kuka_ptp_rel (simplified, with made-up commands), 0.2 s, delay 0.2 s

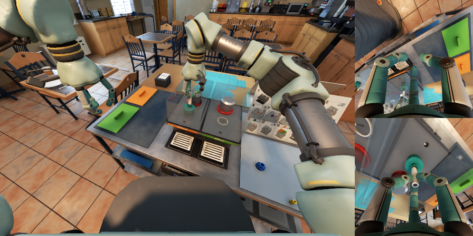R joints 99 16 -79 74 -133 129 120, 565 -62 299, 2 2 -100, 28 96 2, 9, tips 0 -10 146, 12 7 146, -11 7 146. L joints 114 51 -83 113 -117 136 83, 408 254 364, 1 0 -100, 37 93 0, 30, tips 0 23 147, 20 -11 147, -20 -12 147. Torso joints 361. Base. Camera 107 1 617, 69 0 -72, 0 -100 0

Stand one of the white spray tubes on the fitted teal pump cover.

R: PTP_REL {A1 -1.34, A2 0.27, A3 1.36, A4 0.87, A5 -1.63, A6 0.39, A7 0.08}
R: GRIP(0.0)
L: GRIP(29.8)
